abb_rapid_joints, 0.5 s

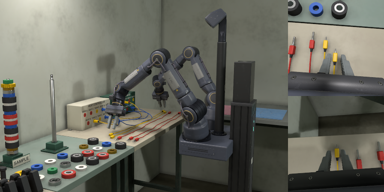R joints -22 33 -29 98 -43 56 111, 481 -347 51, 2 -50 -86, -100 -3 -1, 24. L joints -15 33 -23 96 -46 59 111, 487 358 50, 1 50 -86, 100 -2 -1, 24. Torso joints 378. Base. Camera -506 1948 526, 44 -88 -16, -90 -45 0
T_ROB_R: MoveAbsJ [-21.6,32.9,-29.4,98.2,-43.1,56.2,111.0], vmax, fine, tool0;
T_ROB_R: g_MoveTo 23.9;
T_ROB_L: MoveAbsJ [-15.1,32.5,-22.7,95.7,-46.0,58.9,111.2], vmax, fine, tool0;
T_ROB_L: g_MoveTo 23.9;
Set_torso [378.2];
Set_base [0.0,0.0,0.0];

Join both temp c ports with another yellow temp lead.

T_ROB_R: MoveAbsJ [-21.1,33.5,-29.7,98.1,-42.7,55.7,111.6], vmax, fine, tool0;
T_ROB_L: MoveAbsJ [-14.8,33.3,-23.1,95.7,-45.8,58.6,112.3], vmax, fine, tool0;
Set_base [0.1,0.0,0.0];
